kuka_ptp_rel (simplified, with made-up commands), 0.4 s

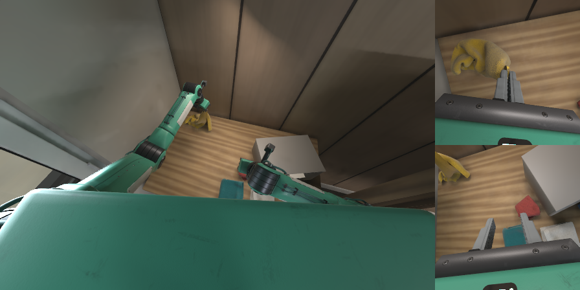R joints 19 34 -63 140 -3 -100 81, 398 -118 1127, 61 2 -79, -17 -97 -15, 45. L joints 44 5 -27 59 26 -75 -15, 785 116 1051, 34 -19 -92, -57 -82 -4, 3. Torso joints 925. Base. Head 3 58. Camera 124 4 1702, 53 3 -85, 5 -100 0

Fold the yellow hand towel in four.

R: PTP_REL {A1 0.01, A2 -0.04, A3 -0.03, A4 0.01, A5 -0.03, A6 -0.06, A7 -0.01}
L: PTP_REL {A1 -4.81, A2 1.87, A3 4.94, A4 14.63, A5 1.56, A6 -3.87, A7 8.21}
L: GRIP(0.0)
